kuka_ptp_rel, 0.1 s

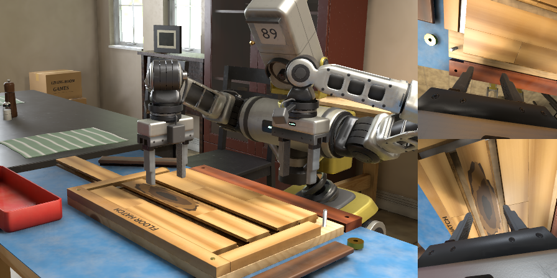R joints 115 0 -98 54 -65 98 -33, 507 12 942, 0 0 -100, -100 7 0, 68. L joints 130 57 -98 117 -59 102 -122, 337 223 956, 0 0 -100, -7 -100 0, 60. Torso joints 226. Base. Camera 1226 860 1287, -69 -69 -23, -71 70 1

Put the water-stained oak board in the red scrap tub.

R: PTP_REL {A1 -0.38, A2 0.24, A3 -0.12, A4 0.66, A5 -0.22, A6 -0.51, A7 0.30}
